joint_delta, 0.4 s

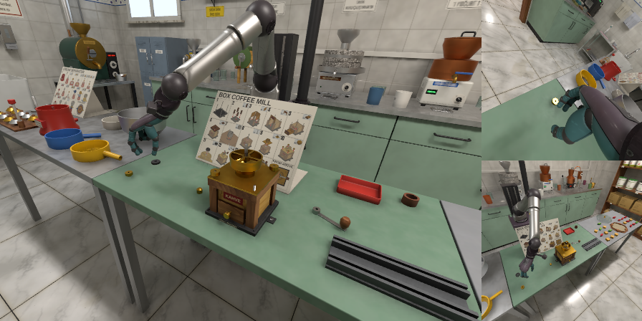R joints -18 53 -36 81 -9 34 71, 651 -138 109, -1 0 -100, 42 -91 0, 36, tips 15 21 125, 24 73 125, 6 73 125, -10 40 66, -21 39 59. Torso joints 668. Base. Camera 1068 461 419, -78 -44 -45, -51 86 4

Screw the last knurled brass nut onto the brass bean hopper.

R632576556420507423406499t500500500i500500500m500500500r500500500l500501499 B500500500
